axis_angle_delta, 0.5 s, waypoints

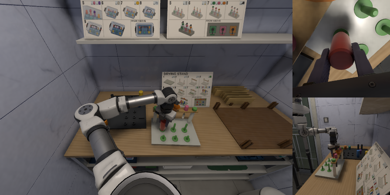R 638 -114 101, 0 0 -100, -67 -74 0, 37. Base. Camera 255 -1 636, 76 -1 -65, -1 -100 0

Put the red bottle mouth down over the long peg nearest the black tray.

position: 0.0 0.0 -0.2; rotation: -0.33 -0.93 0.18 0.1; gripper: 5.2
